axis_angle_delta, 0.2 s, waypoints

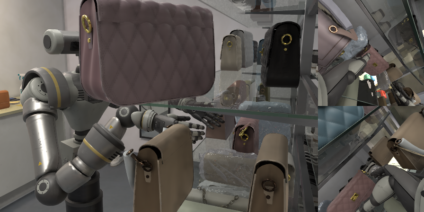R 592 -9 124, 55 83 -10, 82 -56 -10, 81, tips 13 -11 103, 18 85 106, 3 90 105, -11 90 102, -24 88 86. L 513 141 119, 38 -93 -3, -90 -37 22, 24, tips 47 -87 63, 22 -117 85, 3 -129 86, -15 -120 83, -33 -101 75. Camera 1034 -716 339, -62 76 -19, 78 63 0

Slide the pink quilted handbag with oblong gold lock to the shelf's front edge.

right position: 1.7 0.3 0.1; rotation: 0.03 -0.01 1.00 0.5; thumb: 0.0 0.0 0.0; index: 0.0 0.3 -0.1; middle: 0.0 0.0 0.0; ring: 0.0 0.0 0.0
left position: 1.8 -0.2 0.0; rotation: 0.11 0.09 0.99 3.5; gripper: 2.4; thumb: 0.0 0.0 -0.1; index: 0.0 -0.3 -0.4; middle: 0.0 0.0 0.0; ring: 0.0 -0.1 -0.1; little: 0.0 -0.2 -0.2
